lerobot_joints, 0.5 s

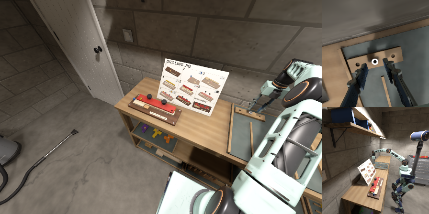R joints 18 57 6 48 -5 76 -14, 672 -177 82, -1 1 -100, 0 -100 -1, 45. Torso joints 326. Base. Camera -11 170 609, 59 30 -75, 45 -89 0
{"j1.pos": 17.9, "j2.pos": 57.2, "j3.pos": 6.1, "j4.pos": 47.6, "j5.pos": -5.0, "j6.pos": 75.8, "j7.pos": -13.6, "grip.pos": 33, "t1.pos": 325.8, "forward.pos": 0.0, "left.pos": 0.0, "turn_left.pos": 0.0}

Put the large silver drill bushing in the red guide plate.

{"j1.pos": 17.7, "j2.pos": 58.3, "j3.pos": 5.7, "j4.pos": 50.8, "j5.pos": -5.3, "j6.pos": 71.3, "j7.pos": -13.3, "grip.pos": 7, "t1.pos": 325.8, "forward.pos": 0.0, "left.pos": -0.1, "turn_left.pos": 0.0}
